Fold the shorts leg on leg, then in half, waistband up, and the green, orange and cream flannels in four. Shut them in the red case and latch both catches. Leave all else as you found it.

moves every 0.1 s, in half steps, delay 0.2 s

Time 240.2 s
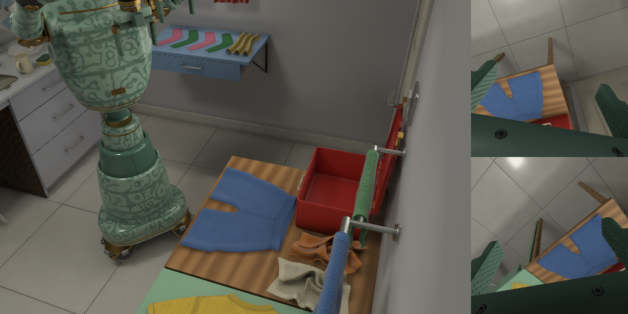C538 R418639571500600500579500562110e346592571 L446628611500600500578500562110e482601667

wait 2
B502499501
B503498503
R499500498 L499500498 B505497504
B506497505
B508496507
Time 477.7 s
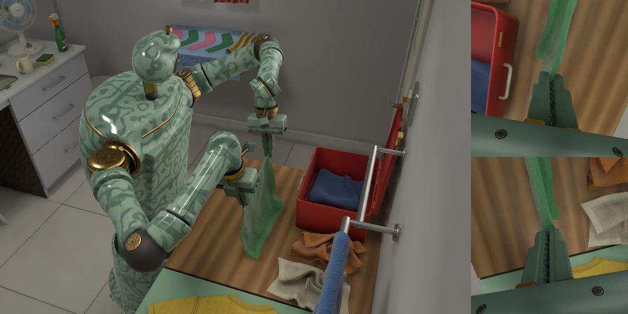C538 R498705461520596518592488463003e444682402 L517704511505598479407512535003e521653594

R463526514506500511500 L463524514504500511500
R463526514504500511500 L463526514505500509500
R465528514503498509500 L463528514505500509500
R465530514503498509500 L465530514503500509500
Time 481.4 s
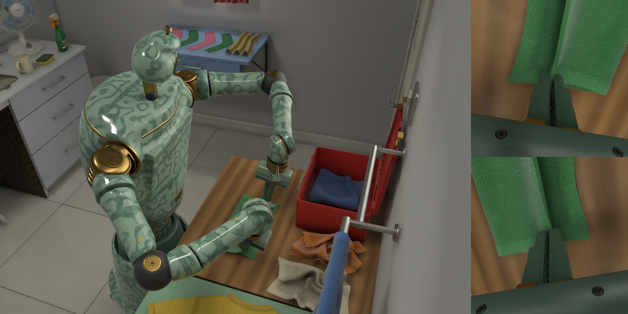C538 R498752461483593533589529464002e444704406 L518751511479597489408484535003e527681588

R511508496499500496500 L513508496494500489500
R506502498 L506504498
L500500500499500498500
hold
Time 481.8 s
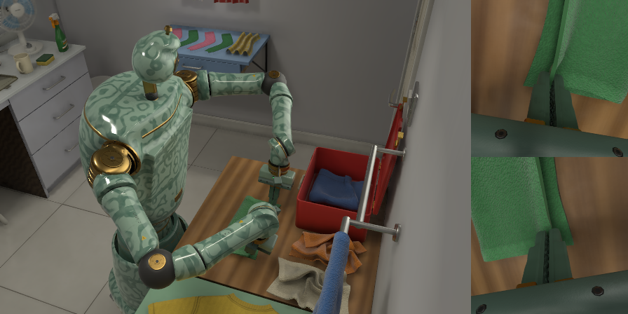C538 R502755460485594531590526464002e447705407 L522754510488598485407494536003e527682588

hold
hold
R498500501500500500510 L500500500500500500510
R500500500500500500507 L500500500500500500506
hold
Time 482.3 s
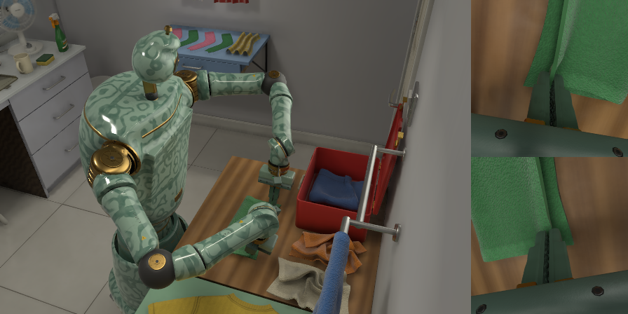C538 R502755459485594531590526464002e446705407 L522754510488598486407494536003e527682588

R498498501500500500497
hold
R498498501500500500506
hold
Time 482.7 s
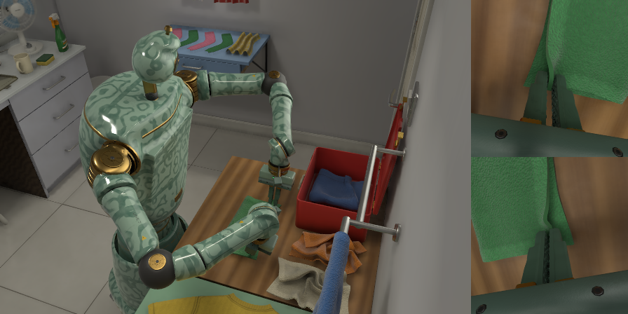C538 R502755459485594531590526464003e446705407 L522754510488598486407494536008e527682588

hold
hold
hold
R500500500500500500508 L498498501499500498508
hold
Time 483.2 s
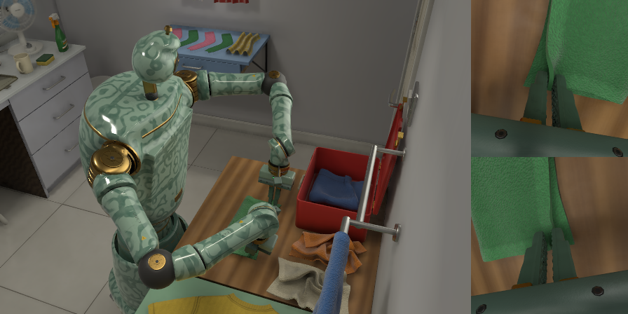C538 R502755459485594531590526464008e446705407 L522754510488598486407494536008e527682588

hold
L500500500
R498498501500500500508 L500500500500500500508
hold
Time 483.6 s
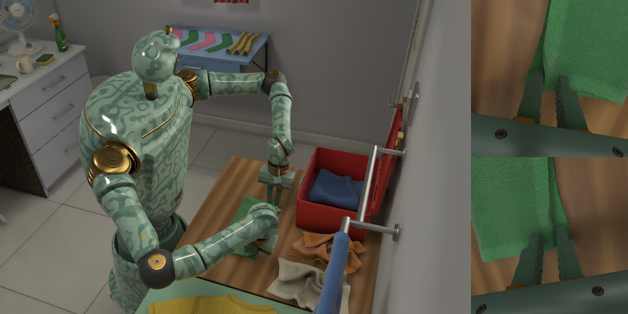C538 R502755459485594531590526464016e447705408 L522754510489598485407495536016e527682588

hold
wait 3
R498492501499500498500 L498492501
R498482501499500496503e495500497 L498482501499500498503
R497472499498500494500 L498472501
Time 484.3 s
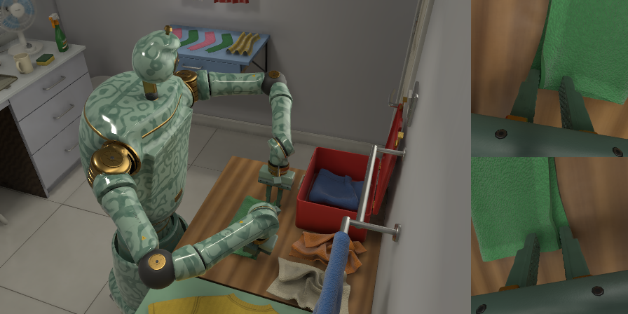C538 R502755459485594531590526464024e446705407 L522754510489598485407495536024e527682588

R497468497498500494500 L497468499499500496500
R495468497499500496500 L497468499
R496470499499500496500 L497472499499496498504
R497474497498500494500 L495476497499484498500e499480498
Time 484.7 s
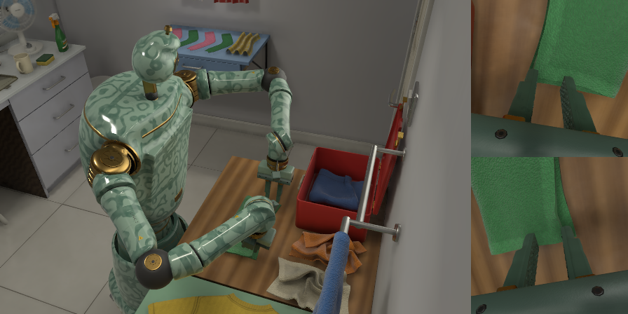C538 R501749459489595530590522464027e445703406 L522748509491598485407497536027e527679589

R497478492497500492503 L494482496499472498503
R497482491497500492500 L494484496501470497500
R497484491497500492500 L492486494501470497500
R498484486497500492500 L491486490499470498500
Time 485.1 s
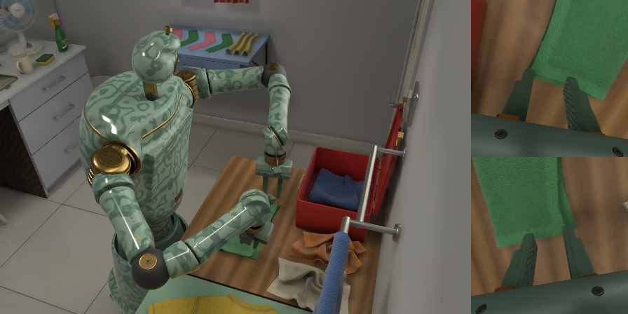C538 R501744458493596529591517463030e444701404 L521743509495598483402498522034e527675589

R497484484497500492500 L491486490499472498505
R497486484498500494500 L488488489501474497500
R496486482498500494503 L487488487501476497503
R496486480498500494500 L487486487500476500500
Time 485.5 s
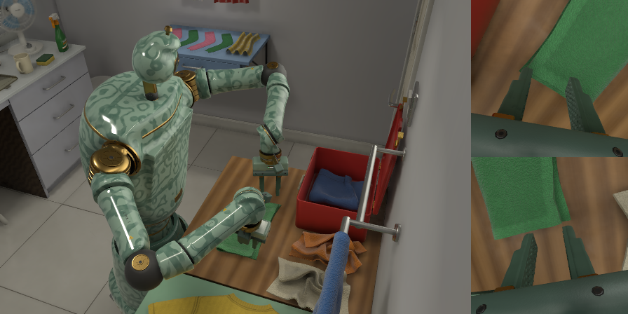C538 R500740455499596527592511463030e441699402 L519740507500599483400500499039e527674588

R495486478498500494500 L487488487499476498503
R495488478498500494500 L485490488499478498500
R497488478497500492500 L485490486499478498500
R497488478497500492500 L486490484499476498500
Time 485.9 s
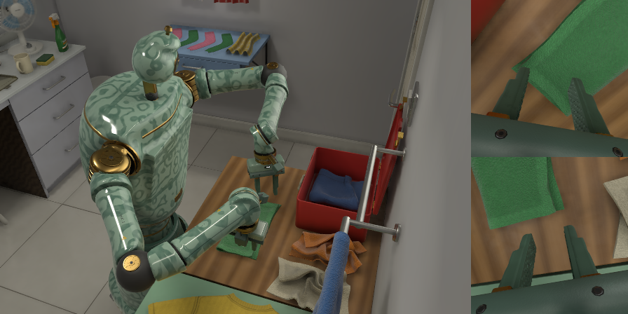C538 R500737450503597526593507463033e437697400 L516738504505599484402501481045e527673584

R497488478498502494500 L487492485502476499505
R497488478498502494500 L487492485502476499500
R499488477498500494503 L485492486499476498503
R499488479498500494500 L484494484499476498500
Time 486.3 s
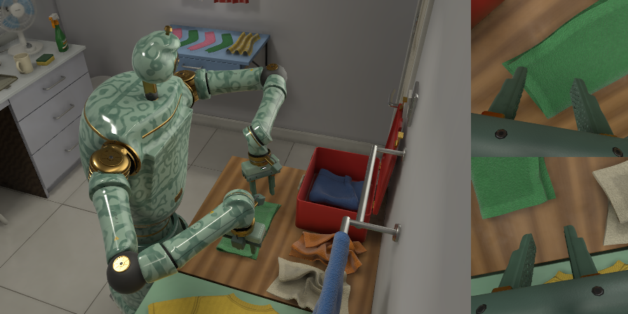C538 R499735445508597524592501462033e432695398 L514736500508599485407502463050e526672579

R498488480497500492500 L487496485499474498500
R498488482497500492500 L487498487499472498500
R498488482496500493500 L485498488499470498505
R501486483496500493500 L485500488499472498500
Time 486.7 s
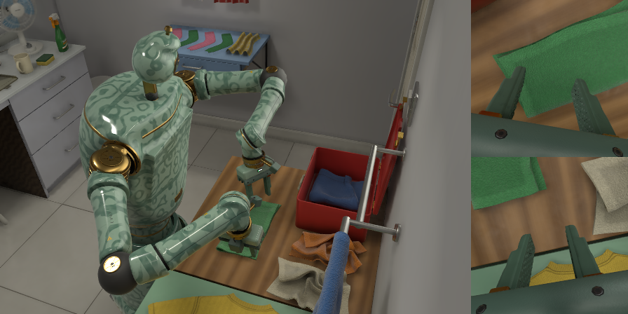C538 R499733440514596522592496462036e428694397 L511735497512598487416503445053e526671573

R501486483498502494500 L485502486497474499500
R502486480498502494500 L485504486496472499500
R504484480497502492503 L484506484496472499504
R504484480497502492500 L484508484497470497500
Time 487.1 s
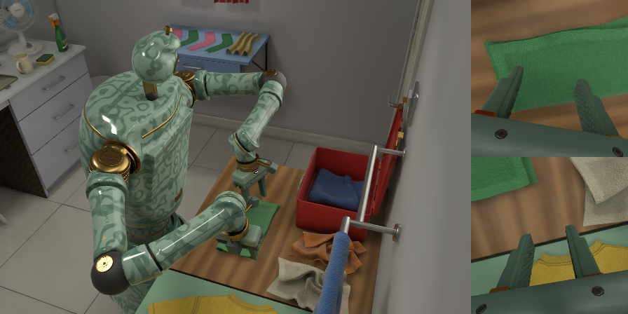C538 R499730436518596520592491461036e425692396 L507735494516598489431503428058e525672568

R503486482497502492500 L485508486497470497500
R503488484497502492500 L485508488496472499500
R504488486497502492500 L488506489496474499504
R503492491498502494500 L491504492497478497500
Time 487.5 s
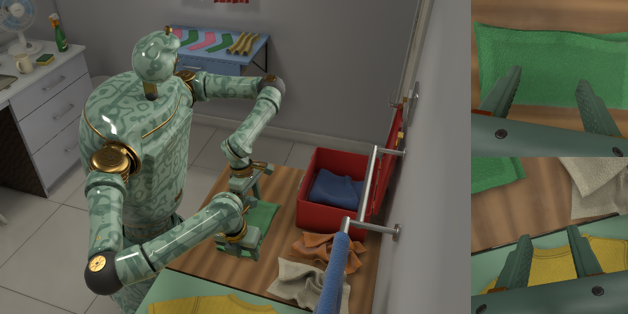C538 R500727431524595518591485460039e422691395 L504737491520597490449502414062e523674562

R501494496497502497500 L494502496497482497500
R501496497 L496502499498490501500
R500498500499500498500
L500500500500500500500
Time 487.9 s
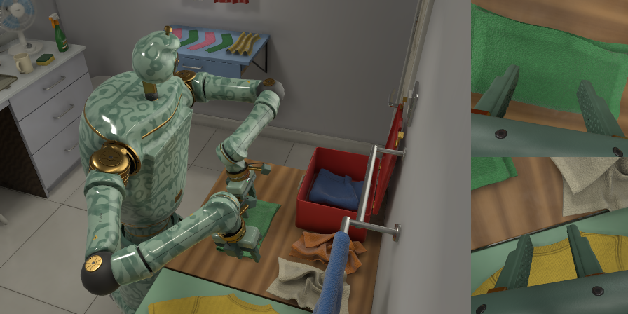C538 R501725429528595516589480460039e420690395 L503739489523597491463500407066e522675559

hold
L498500501
L497510499
L497526497
